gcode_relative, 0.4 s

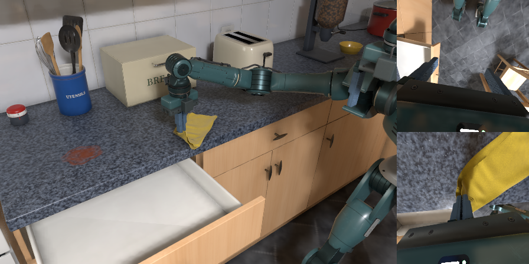R 489 -545 957, -1 0 -100, -99 -12 1, 2. L 351 -31 1201, 0 0 -100, 0 100 0, 110. Camera 949 217 1503, -48 -69 -54, -82 57 -1

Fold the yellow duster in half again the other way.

T1 G91 G1 X-36.0 Y-9.8 Z21.5 A-0.2 B-0.9 C13.8 S0.0
T2 G91 G1 X0.0 Y0.1 Z0.0
